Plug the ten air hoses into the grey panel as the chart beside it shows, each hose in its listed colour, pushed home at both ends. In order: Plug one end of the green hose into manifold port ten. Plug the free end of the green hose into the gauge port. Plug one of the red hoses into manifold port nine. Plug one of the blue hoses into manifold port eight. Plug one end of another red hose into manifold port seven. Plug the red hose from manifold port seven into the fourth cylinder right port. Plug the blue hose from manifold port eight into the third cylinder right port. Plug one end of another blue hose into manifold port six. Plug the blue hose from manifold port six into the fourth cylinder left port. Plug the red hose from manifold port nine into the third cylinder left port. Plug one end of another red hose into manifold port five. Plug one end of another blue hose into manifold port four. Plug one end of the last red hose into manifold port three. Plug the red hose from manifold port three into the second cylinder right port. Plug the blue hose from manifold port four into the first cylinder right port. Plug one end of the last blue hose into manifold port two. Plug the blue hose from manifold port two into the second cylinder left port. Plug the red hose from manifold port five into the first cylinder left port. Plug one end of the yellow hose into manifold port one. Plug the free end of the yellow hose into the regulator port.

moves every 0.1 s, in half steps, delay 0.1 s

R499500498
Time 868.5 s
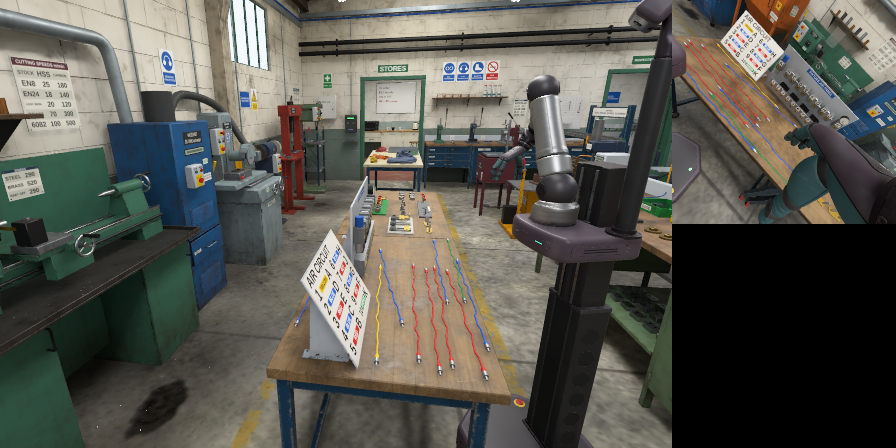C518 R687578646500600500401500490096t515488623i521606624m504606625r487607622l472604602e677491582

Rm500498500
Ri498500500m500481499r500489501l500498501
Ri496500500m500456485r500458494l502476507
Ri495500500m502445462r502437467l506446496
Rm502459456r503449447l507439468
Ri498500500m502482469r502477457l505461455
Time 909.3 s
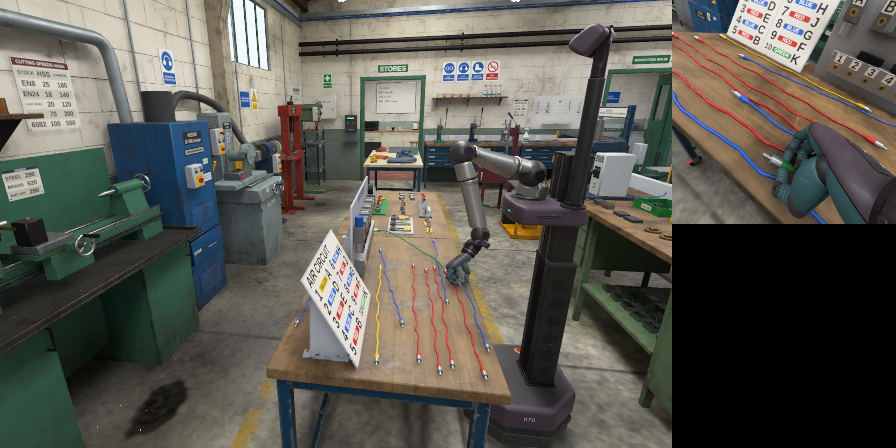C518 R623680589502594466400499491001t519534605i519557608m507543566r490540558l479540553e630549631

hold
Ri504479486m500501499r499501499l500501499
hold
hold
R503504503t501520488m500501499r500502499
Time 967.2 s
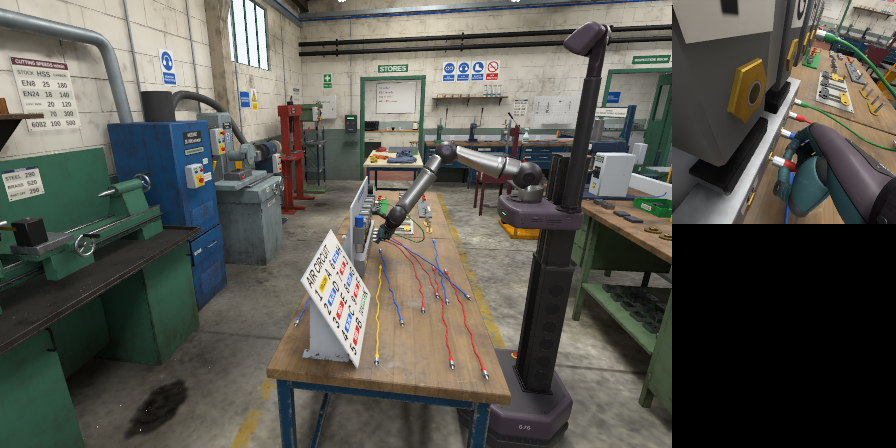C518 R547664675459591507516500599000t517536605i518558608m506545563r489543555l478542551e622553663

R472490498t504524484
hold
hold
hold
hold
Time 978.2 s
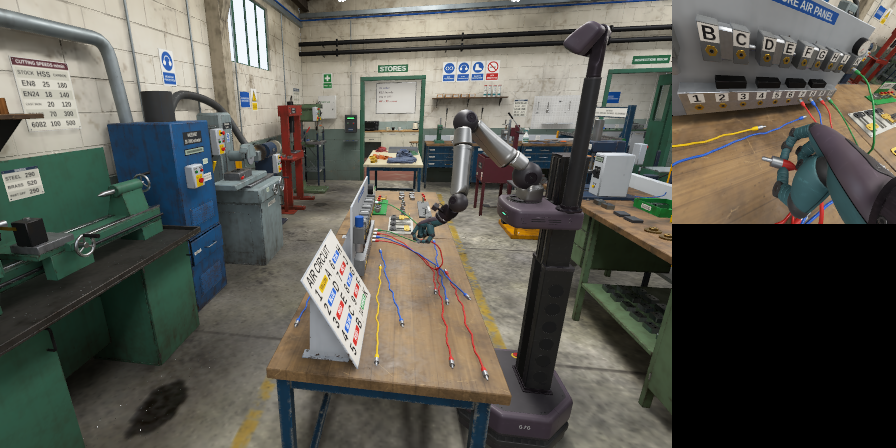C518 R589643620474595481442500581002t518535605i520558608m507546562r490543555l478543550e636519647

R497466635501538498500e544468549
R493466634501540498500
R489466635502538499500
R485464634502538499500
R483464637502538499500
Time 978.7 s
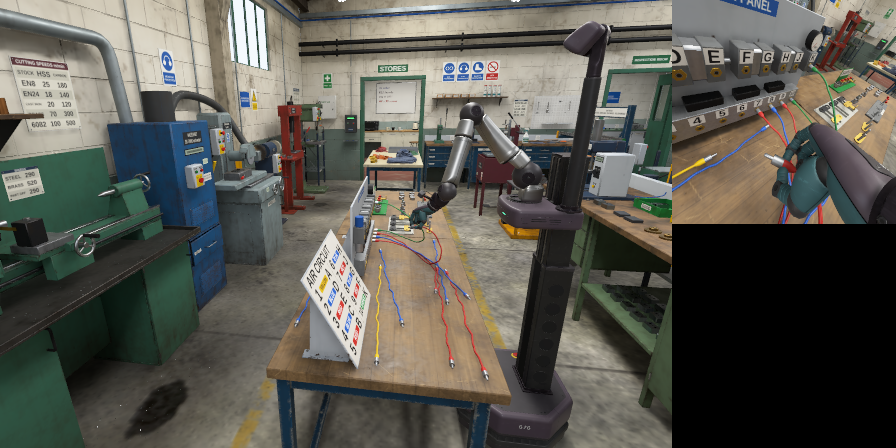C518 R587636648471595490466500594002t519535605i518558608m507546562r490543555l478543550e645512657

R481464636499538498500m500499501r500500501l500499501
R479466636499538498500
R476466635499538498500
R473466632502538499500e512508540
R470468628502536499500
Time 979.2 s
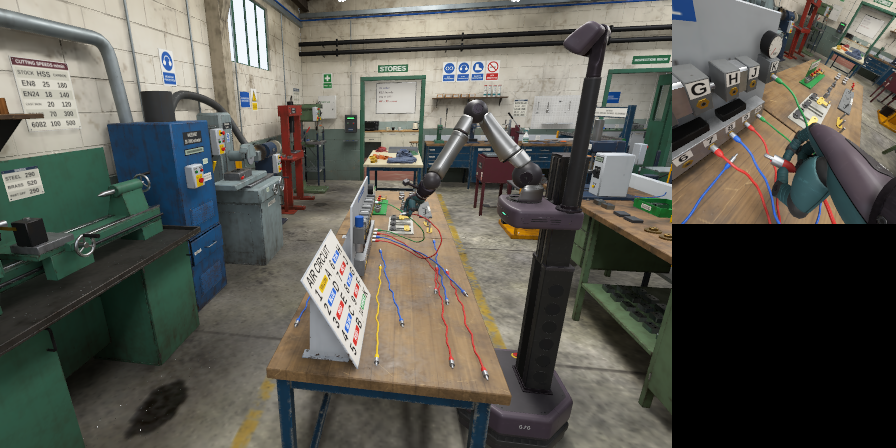C518 R582629677471596497493501600001t519535605i518558608m507545562r490543556l477542551e651509664

R466474621502534499500
R457484605500528500500
R445494586500522500500
R432506558
R426514537502508499500
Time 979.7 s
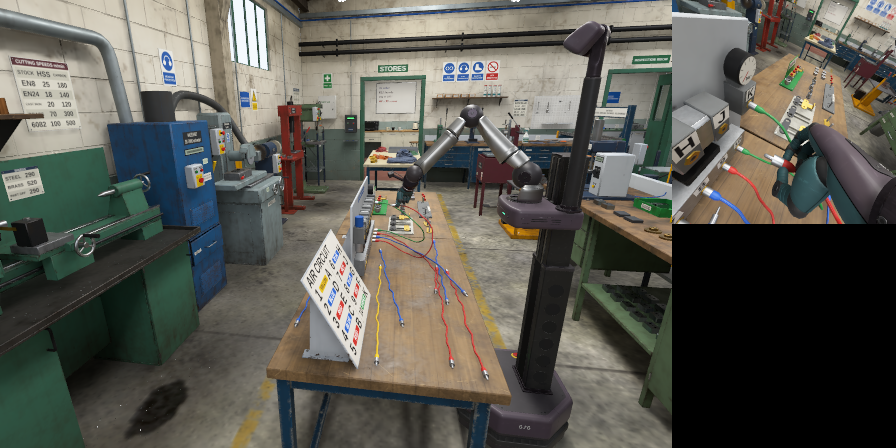C518 R574625698471596504513500599001t519535605i518558608m507545562r490543556l477542551e650514672

R429516520t500508497l501500500
R439512512i502491494
R456506507t500510496i502489493
R472502504
R486500502t500508497i502491495
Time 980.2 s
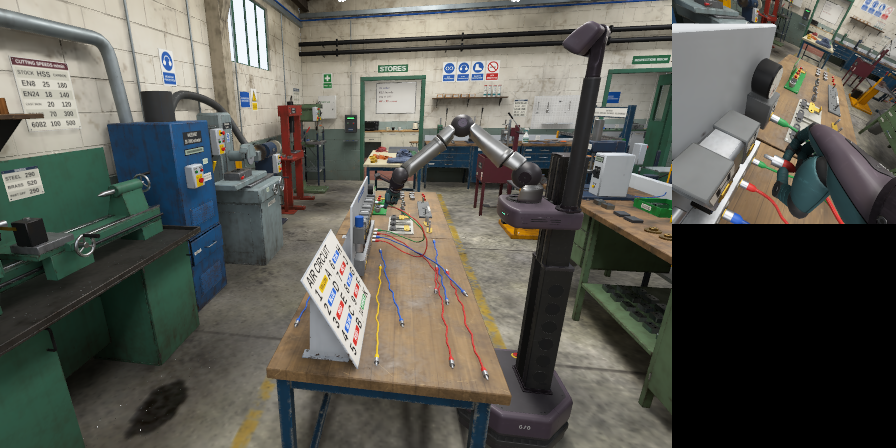C518 R559628704472596505517499599002t518535606i518557607m507545562r490543556l478542551e642524674

hold
hold
hold
hold
hold
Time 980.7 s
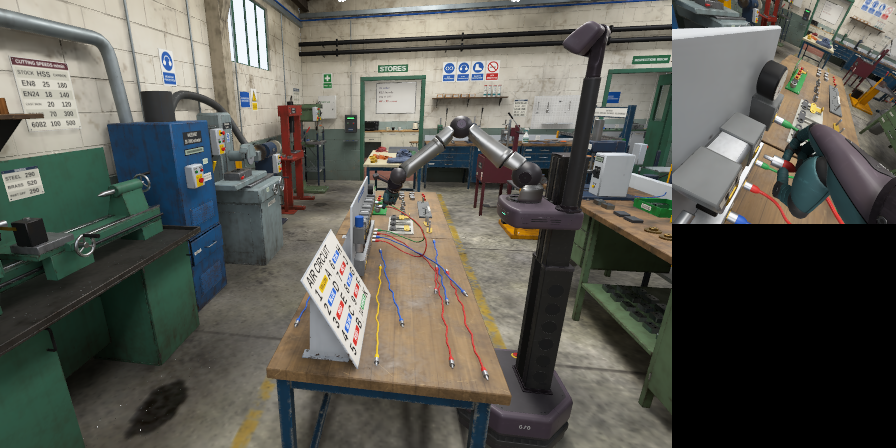C518 R558628704472596505517499599002t518534606i519558608m507545562r490543556l478542551e641526674

R498498499498500501500
R496498499498502501500
R489500499498504501500
R487500500500504500500
R487500500500504500500
R488498502
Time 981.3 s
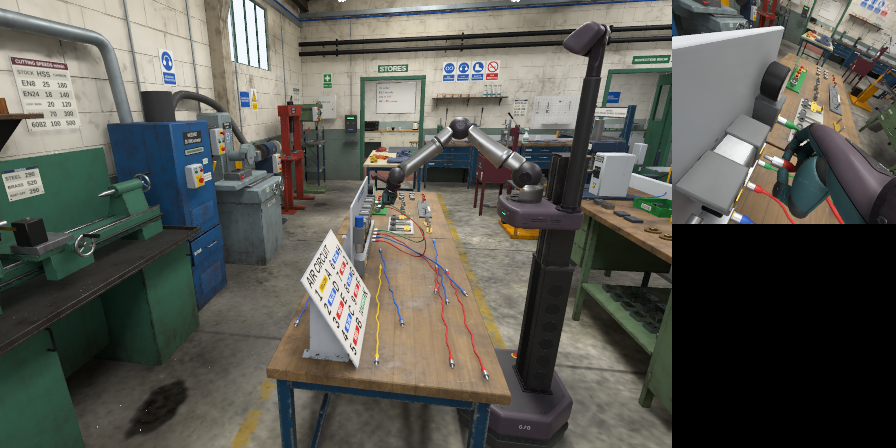C518 R556628704472596505518500598002t518534606i519558608m507545562r490543556l478542551e640527674

R490496501
R490494501
R491494499
R491494499t502509496i502490494
Rt502512494i502488492
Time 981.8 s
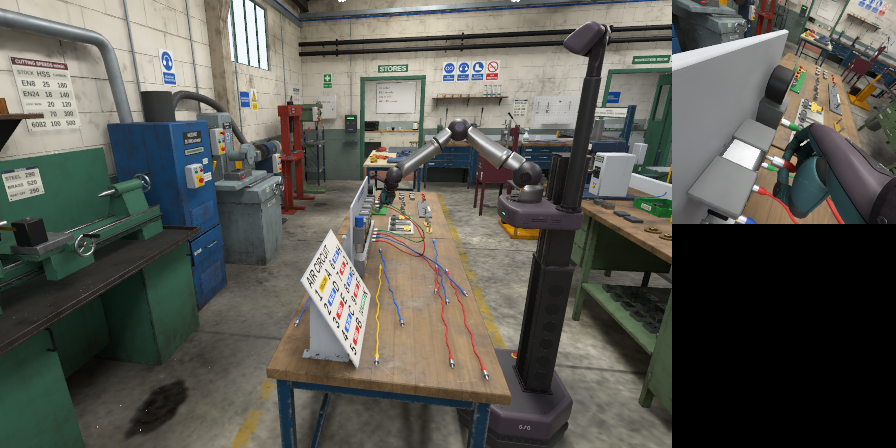C518 R554628704472596505520500598002t517534606i519558608m507545562r490543556l478542551e638529674

Rt502514493i502486491
Rt502515492i501484489
Rt502517491i501482488
Rt503519489i502481486
hold
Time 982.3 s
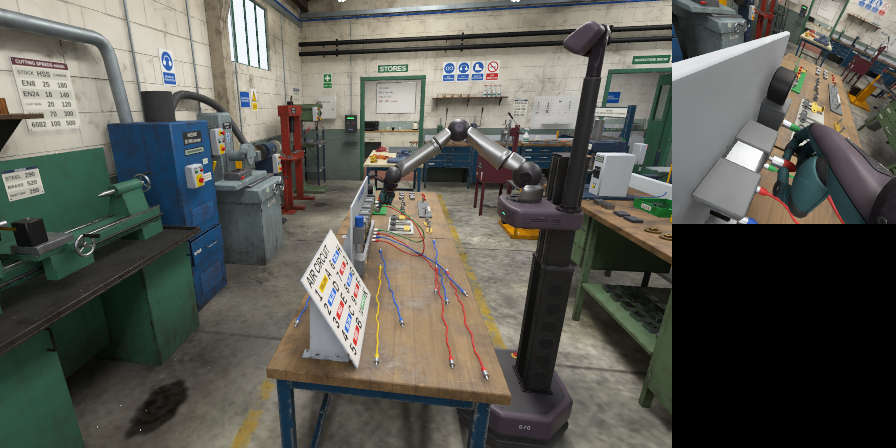C518 R553628704472596505520500598001t518535605i519557607m507545562r490543556l478542551e638529674

Ri504482487
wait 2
R498498499
R496498499t503522486i505478483
R489498499t503523486
R483496499t504523485
R478496496i505477483
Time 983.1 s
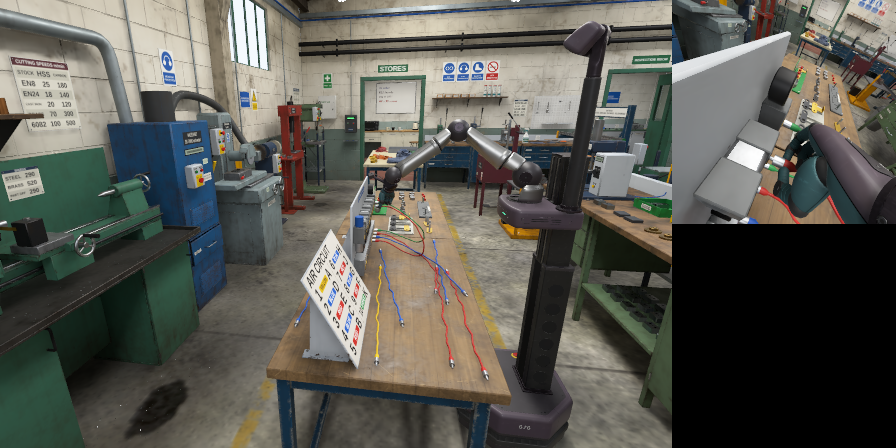C518 R553628704472596505520500598000t517536605i518558607m507545562r490543556l478542551e638529674

R474494496501500502500
R471494494
R471494494
hold
hold
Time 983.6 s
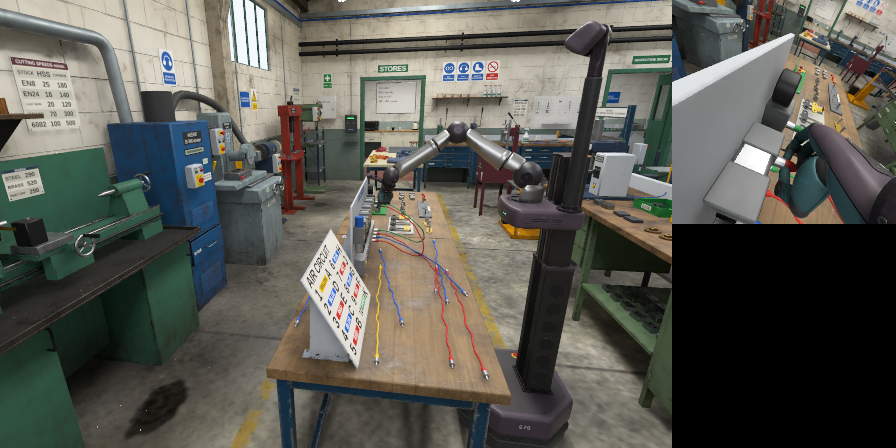C518 R551628705472596506521500598000t516536605i518558607m507545562r490543556l478542551e636532674

R479494494
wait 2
R488494495
R494496495
R503498497
R510498497
R510498497
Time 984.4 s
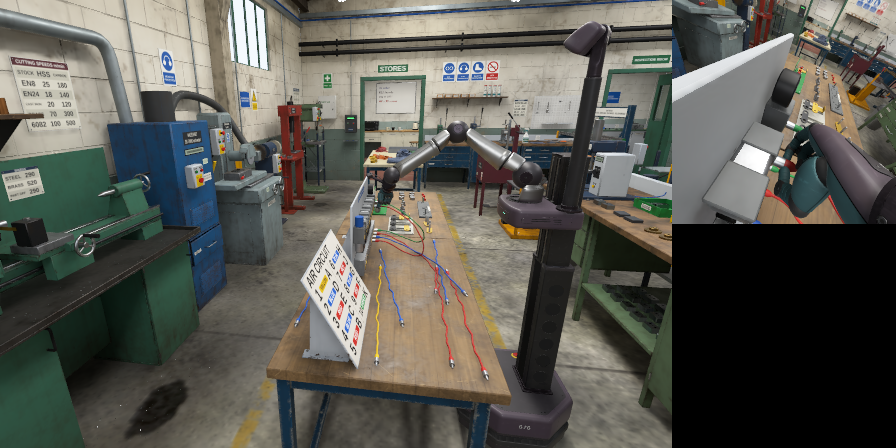C518 R551628704471596506521500598000t517536605i519558607m507545562r490543556l478542551e636531674

R508498498
Rt503523484
hold
hold
R502498499t501513493i502487493
R500498500t501500500i500499500
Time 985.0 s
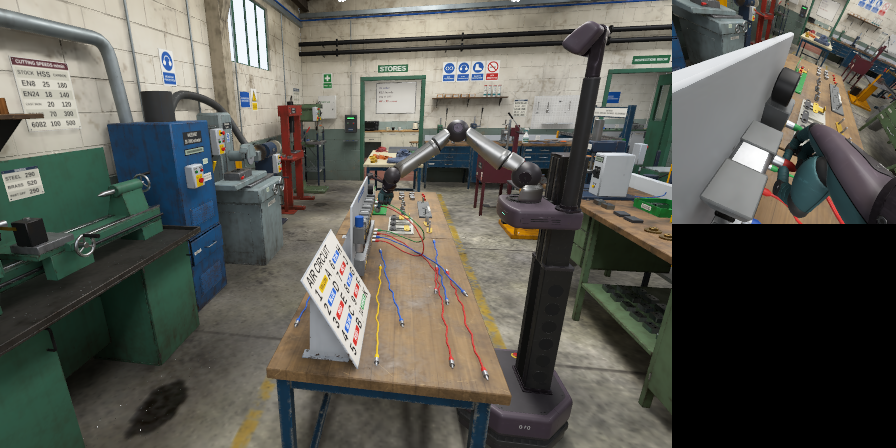C518 R552628704472596505520500598000t518536605i519558607m507545562r490543556l478542551e637530674

Rt500498500i499502500
R500496500t500496501i499503499
R502492499t499491500i498508499m500499503r500499502l500499501
R508486500t499490501i498509499m500499507r500497504l501497503
R520474498t499495500i498506500m500499508r500499505l501498505
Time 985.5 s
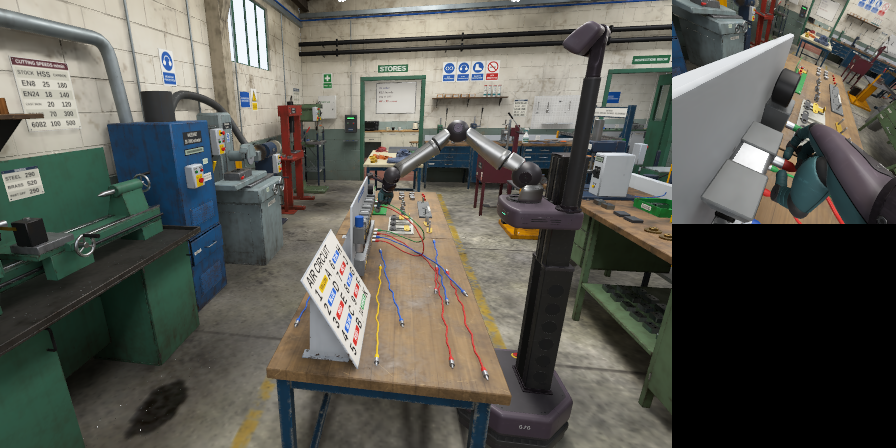C518 R551627704472596506520500598010t518529606i518564607m507544564r490542557l478541551e637530674

R534466496m500500506r500499503
R553458488500498500500i500499500m500500505r500500502l500500502
R567458480500496500500t500501500i500499500r500500502l500500502
R578464461500488500500r500500502
R579476444500480500500r500500502
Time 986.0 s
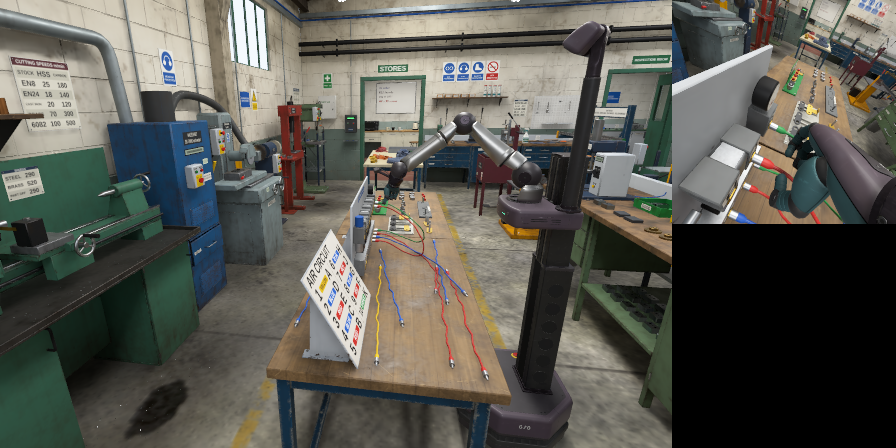C518 R560620702471596505518500598014t517526606i517568607m507543573r490541562l478539556e643522673

R572488421500470500500r500500502l500500502
R563500405500462500500r500500502
R558510395500456500500r500500502
R554518389500452500500l501500501
R552526388498452501500m500500501r500499501
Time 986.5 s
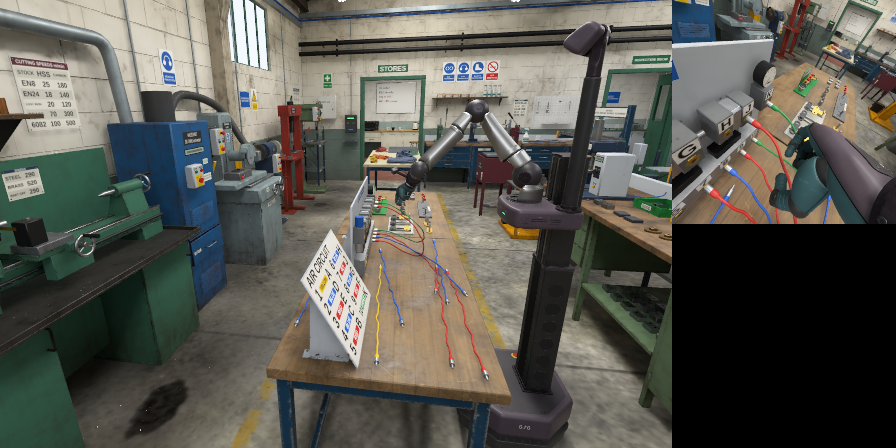C518 R573619687470596500498500600014t517527606i517568607m507543574r490541565l478539559e654509668

R551532386498452501500
R552536388498452501500
R552538388499452502500
R552538388499452502500
R552540388498452501500
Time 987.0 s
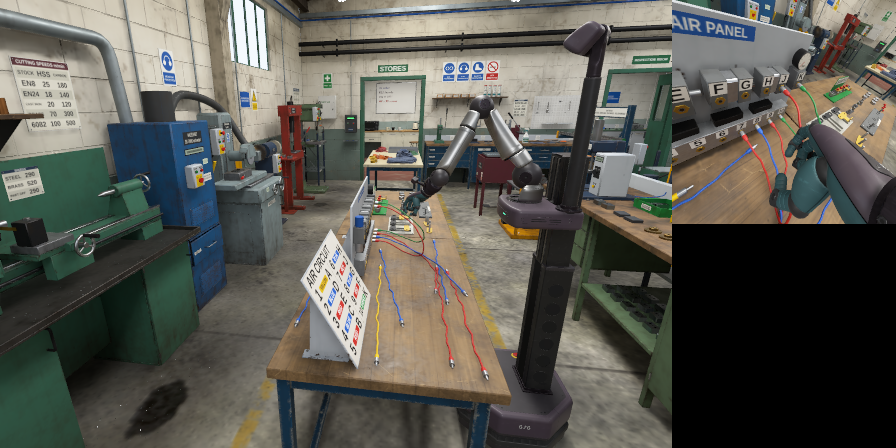C518 R584626661472595488461500592014t517527606i517568607m507543574r490540566l479539559e657505662

R552540388498452501500
R552540388498452501500e470522503
R552540388498452501500e464530507
R550540389498452501500
R550540389498452501500
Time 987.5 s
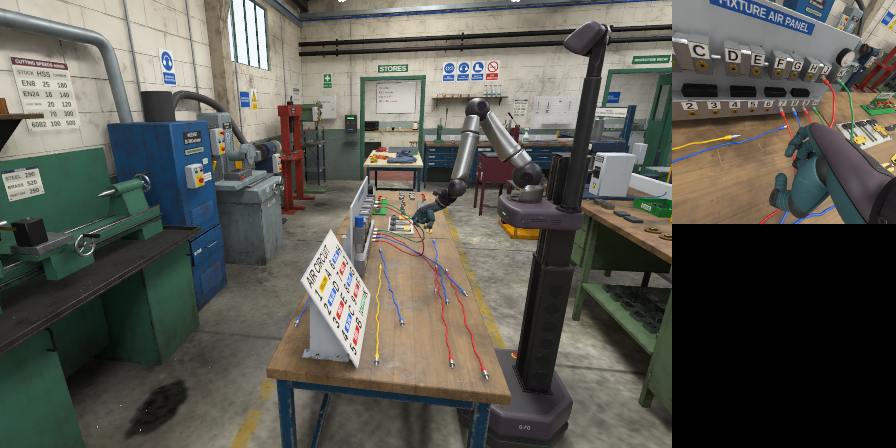C518 R595635637478595479432500573014t517527606i517568607m507543574r490540566l479539559e652508661

R549538387499452502500
R550538389499454502500
R551540386496452501500
R552540388496452501500
R552540388496452501500e440560474
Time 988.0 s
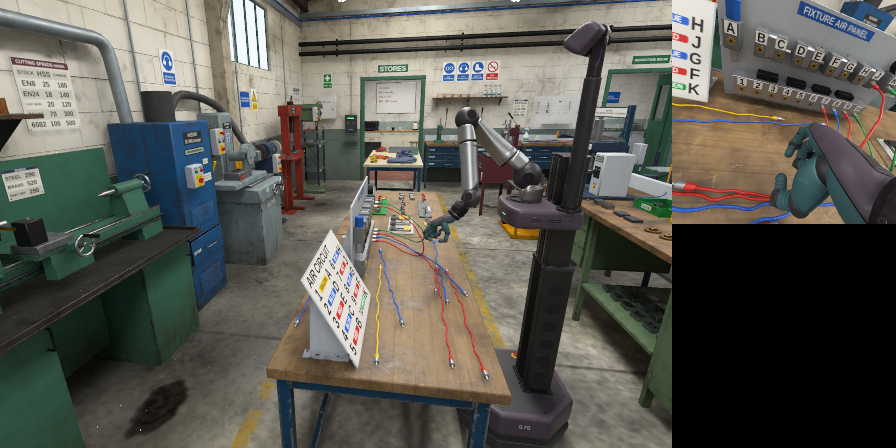C518 R605643613485595471411500546014t517527606i517568607m507543574r490540566l479539559e641517659

R550538389498452501500e441562466
R549538387498452501500e445562458
R547538387498452501500e449560451
R548540389498454501500
R546544398498456501500
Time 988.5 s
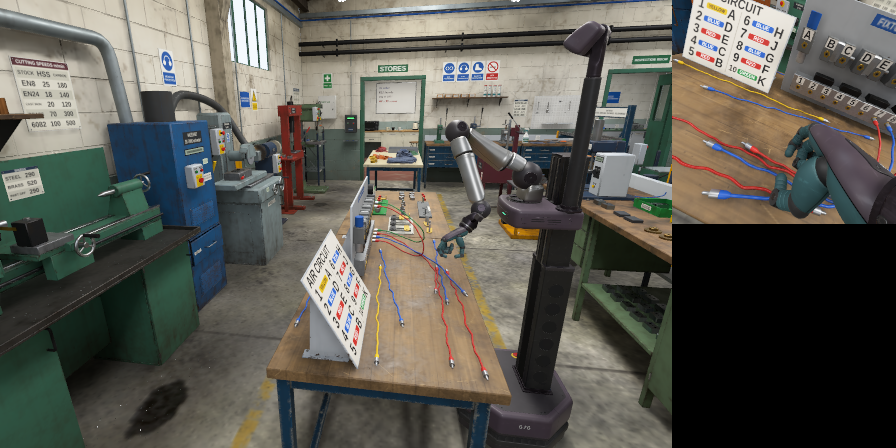C518 R615652589496594467401500513014t517527606i517568607m507543574r490540566l479539559e629529651

R541548408498462501500
R533558431498470501500
R523566451498478501500
R515570474
R509566489
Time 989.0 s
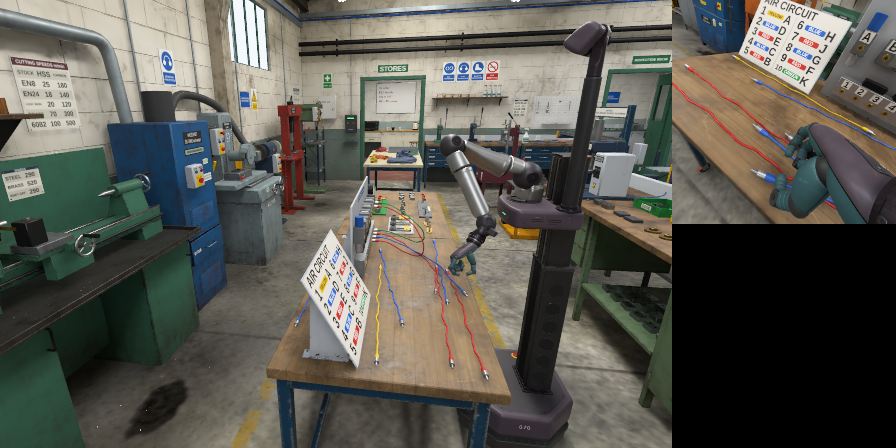C518 R622663573504594466401500489014t517527606i517568607m507543574r490540566l479539559e621543639

R504554499
R502538501
hold
hold
hold
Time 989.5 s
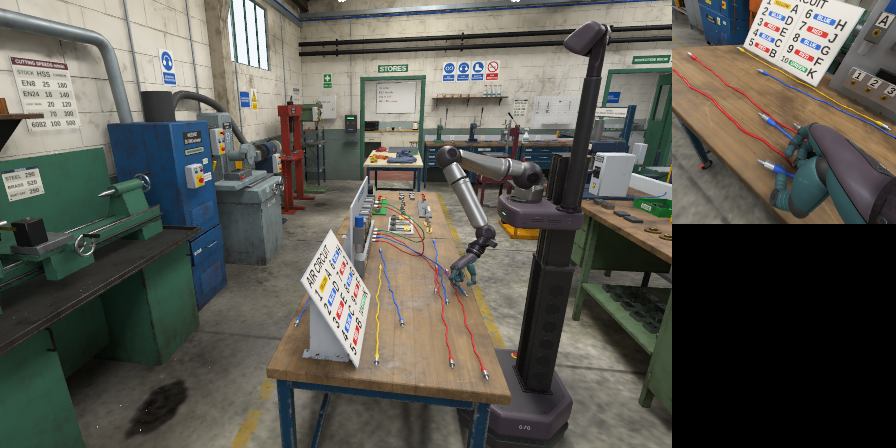C518 R623673572504594466401500488014t517527606i517568607m507543574r490540566l479539559e617554637

R502500501
Re499504504
hold
hold
hold
R501502498500498500500t500502500i500498500
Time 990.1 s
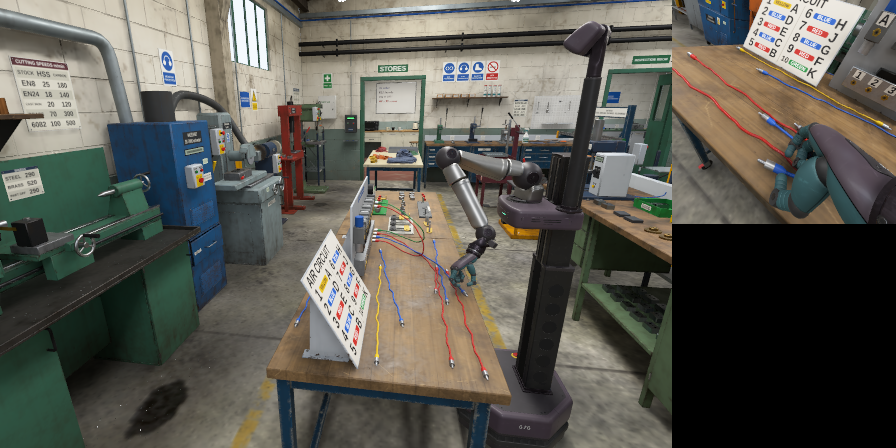C518 R623673572504594466401500488014t517527606i517568607m507543574r490540566l479539559e617555638

R503508495t500508498i501493498m500500498r500500498l500500499
R501518491500496500500t500503499i500497499m500500499r499500500l499500500
R501522489500494500500t501509497i501492497m500500497r500500498l500500498
R500522492t500498500i500499500m500500501r500500501l500500501
R503516495t501503499i501495499m500500499r500501499l501500499
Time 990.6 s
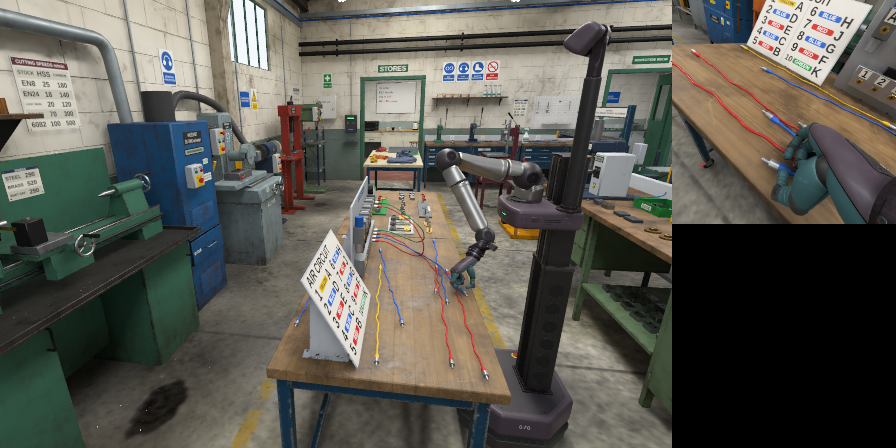C518 R623676570505594466401500485003t518534604i518561605m507543572r490540564l478539558e617557636

R513508502t500495502i499504502m499500502r500500502l500500501
R522504504i499504502r500500501
R523510506l500500501
R516518504
R507518502
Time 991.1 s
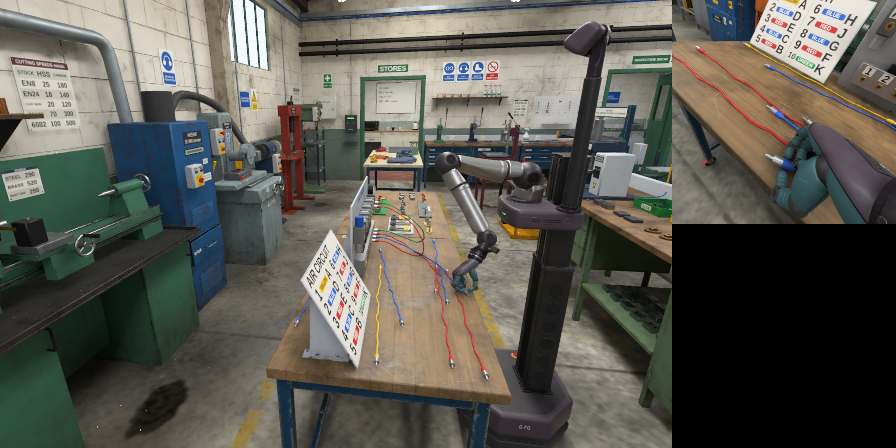C518 R625679570505594466401500484009t518530606i518564608m506543574r490540566l478539559e616561635

hold
R502504501
hold
hold
Rt499500501m501500501
Rt499504501i500496501
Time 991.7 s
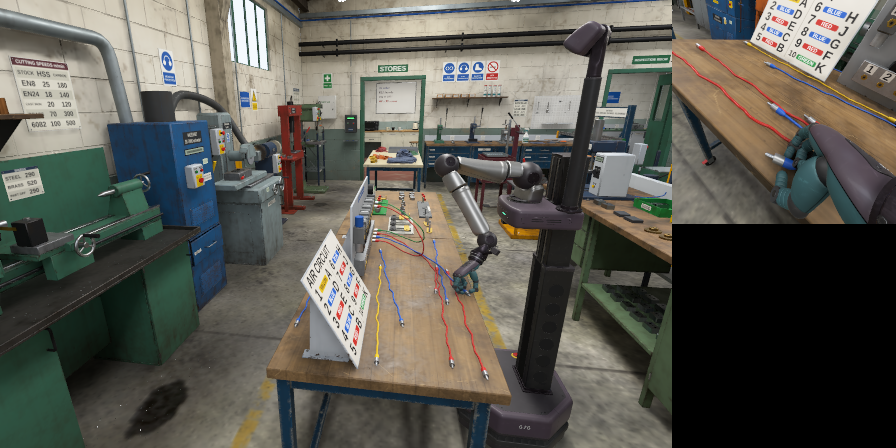C518 R626680570505594466401500484009t518529606i518564607m506543574r490540566l478539559e616563635

hold
Rt500505500i501495500
Ri501495500m499500500
Ri501495500
Rt500500499i500497499
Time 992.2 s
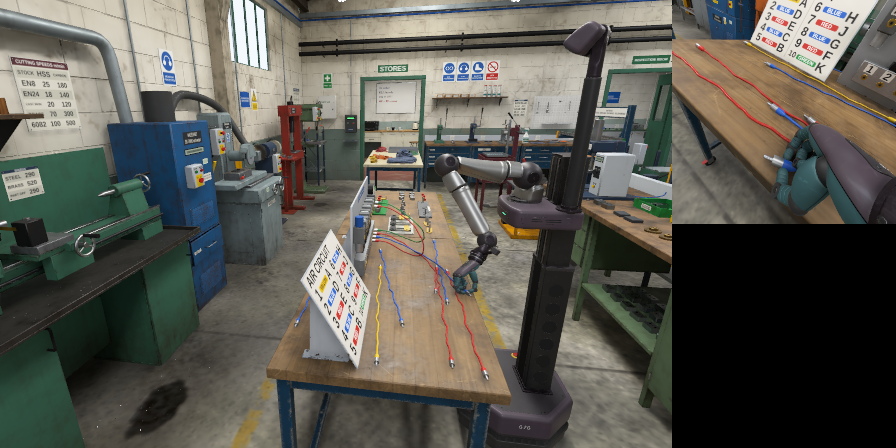C518 R625680570505594466401500484003t518533606i519560608m506543575r490540566l478539559e616563635

Rt500508495i501491494m500500497r500500498l501500498
Rt501516491i503485490r500500497
Rt502519490i504483490m500500497l501500497
Rt502519490i504482490m500500497r500500497
Rm500500497r500500497l501500497
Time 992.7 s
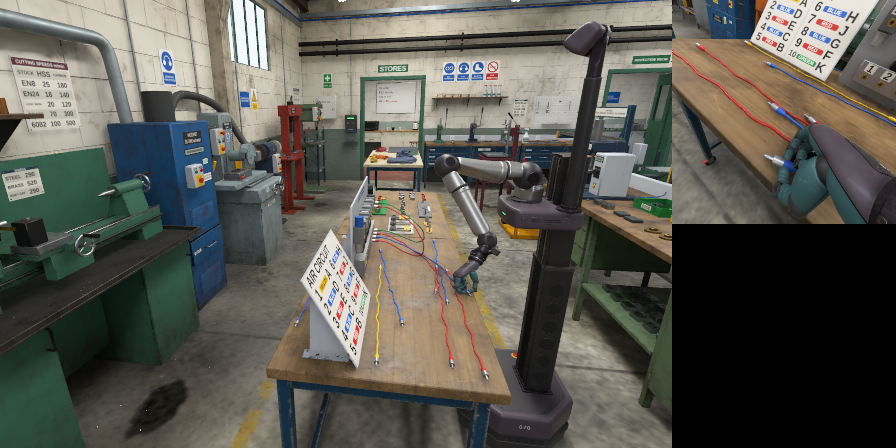C518 R626680570505594466401500484000t518535605i519557606m506543571r490540563l479539557e616563635

Rm500500497
Rt502519489m500500497r500500497l500500498
Rm500500497l500500498
hold
Rm500500497r500501498l500501498
